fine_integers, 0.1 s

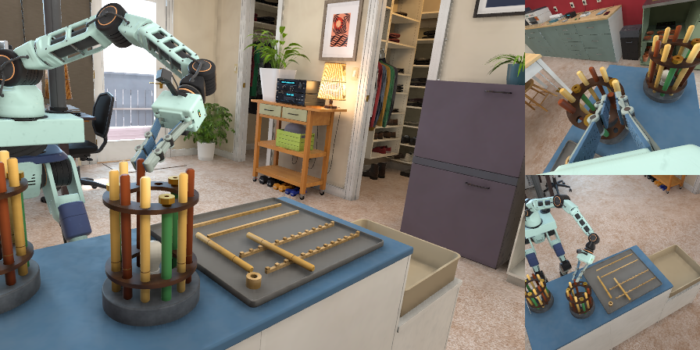R 730 85 958, 42 -71 -57, -86 -52 2, 15. Base. Camera 1410 -230 1131, -71 65 -25, 66 75 7
72973,8465,95804,21200,-11831,10994,1462,0,0,0

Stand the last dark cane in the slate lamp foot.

72974,8468,95804,21241,-11814,10996,0,-12,1,1
